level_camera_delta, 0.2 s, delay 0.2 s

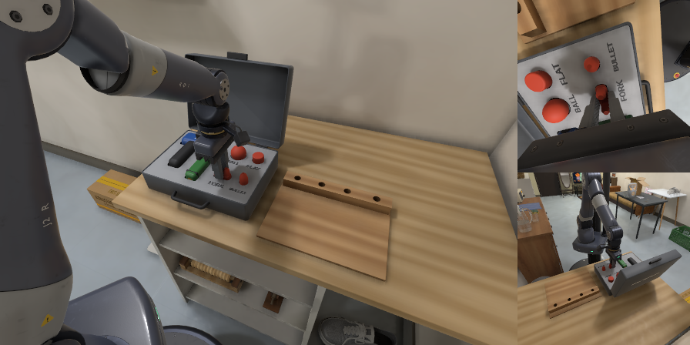R -105 440 489, 0 100 1, -39 1 -92, 19. Camera 517, -2 67 74, 100 3 0

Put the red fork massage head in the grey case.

R500501499500500500482
